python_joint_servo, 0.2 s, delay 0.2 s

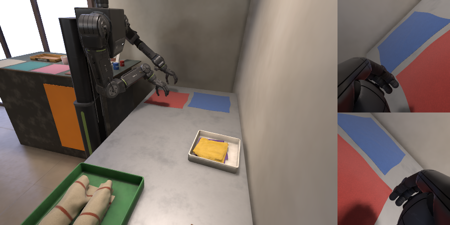R joints -1 -5 -57 99 -43 -81 61, 362 88 884, 14 -1 -99, 99 -11 14, 43, tips 12 11 105, 17 67 105, 3 67 105, -10 67 102, -24 69 92. L joints -5 71 -36 113 11 -27 56, 416 326 884, 14 -3 -99, -97 21 -14, 42, tips 13 -12 104, 18 -67 106, 4 -67 106, -11 -68 102, -23 -70 92. Torso joints 852. Base. Camera 442 -1092 1383, -3 88 -48, 100 4 3
right.servo_j([-0.015, -0.089, -0.999, 1.735, -0.747, -1.413, 1.067])
right.gripper.move(0.043)
right.move_thumb(0.012, 0.011, 0.105)
right.move_index(0.017, 0.067, 0.105)
right.move_middle(0.003, 0.067, 0.105)
right.move_ring(-0.010, 0.067, 0.102)
right.move_little(-0.024, 0.069, 0.092)
left.servo_j([-0.083, 1.235, -0.630, 1.965, 0.193, -0.473, 0.984])
left.gripper.move(0.042)
left.move_thumb(0.013, -0.012, 0.104)
left.move_index(0.018, -0.067, 0.106)
left.move_middle(0.004, -0.067, 0.106)
left.move_ring(-0.011, -0.068, 0.102)
left.move_little(-0.023, -0.070, 0.092)
torso.move(0.852)
base.move(0.000, 0.000, 0.000)

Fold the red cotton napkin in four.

right.gripper.move(0.044)
right.move_index(0.017, 0.068, 0.105)
right.move_little(-0.024, 0.068, 0.092)
left.move_thumb(0.012, -0.012, 0.104)
base.move(0.001, 0.010, 0.003)
